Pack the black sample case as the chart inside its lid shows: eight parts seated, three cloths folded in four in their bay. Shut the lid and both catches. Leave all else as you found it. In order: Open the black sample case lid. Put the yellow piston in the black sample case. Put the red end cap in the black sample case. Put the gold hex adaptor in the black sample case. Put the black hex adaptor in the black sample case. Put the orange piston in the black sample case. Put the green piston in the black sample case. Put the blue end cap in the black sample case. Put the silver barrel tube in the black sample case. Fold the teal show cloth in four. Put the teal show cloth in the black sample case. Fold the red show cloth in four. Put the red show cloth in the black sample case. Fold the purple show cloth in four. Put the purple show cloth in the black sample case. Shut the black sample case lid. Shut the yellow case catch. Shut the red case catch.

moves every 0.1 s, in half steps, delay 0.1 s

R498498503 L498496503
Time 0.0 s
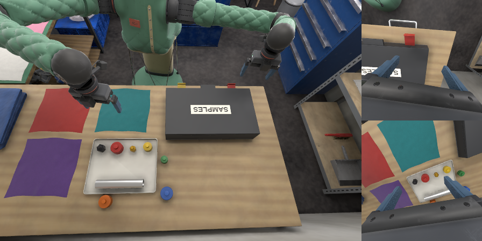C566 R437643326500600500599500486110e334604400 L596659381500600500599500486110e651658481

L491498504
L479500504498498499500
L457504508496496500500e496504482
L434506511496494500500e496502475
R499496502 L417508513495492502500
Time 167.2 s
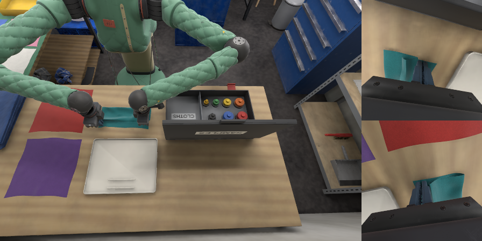C566 R409706338500600500498500600004e291646383 L466706341500600500502500400002e573642408

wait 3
R498496503 L499494502
R497490501 L497490496
R499490493503500499500 L493490475
R503492486 L490492457503500499500
R502500488503500499500 L489500466e470502472
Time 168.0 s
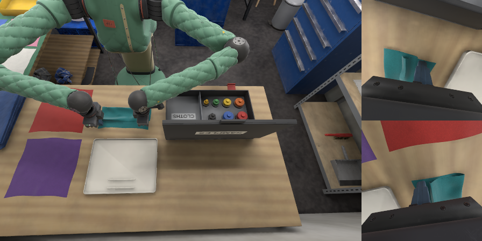C566 R409705337500600501498499600000e291645383 L466705339500600500502500400000e572642408

R500504496 L494504485
R499504502 L498504499
R498502503 L499502502
R499502502
hold
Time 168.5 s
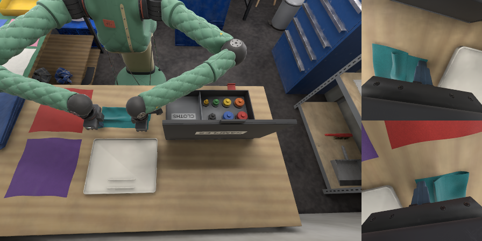C566 R409706335500600502498498600000e292646383 L465706334500600502502502400000e569642405

hold
hold
R498502512500500500540 L499500513500500500540
R498502524500500500540 L498500524500500500540
R498502531500500500540 L497500530500500500540
R497502526500500500527 L498500529500500500540
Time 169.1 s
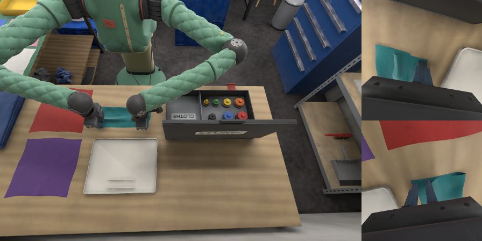C566 R409706338500600501498499600030e292646383 L465706337500600502502502400010e570642406

R497502517 L499500518498500499525
R500504509497500501500 L500502509497500501500
hold
L500500504500500500500
hold
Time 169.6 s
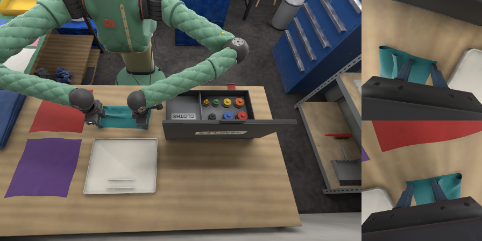C566 R409706341500600500498500600046e290646384 L465706340499600500502500400046e571642407

hold
R498502503500500500492 L499500502500500500492
hold
hold
hold
R499502502500500500492 L498500503500500500492
